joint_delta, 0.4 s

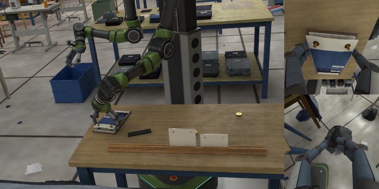R joints 44 -9 115 58 -107 43, 453 -356 1033, 67 6 -74, 9 -100 0, 24, tips 0 -21 145, 12 20 147, -12 20 147. L joints 4 18 67 41 -75 113, 576 173 886, -14 -9 -99, 51 -86 1, 105, tips 0 61 145, 12 -61 147, -12 -61 146. Torso joints 779. Base. Camera 1219 1368 1670, -53 -73 -44, -77 63 -12

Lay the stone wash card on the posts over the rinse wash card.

R500500500500500500501t500500500i500500500m500500500 L501504490502499499498t500499500i500501500m500501500 B500500500
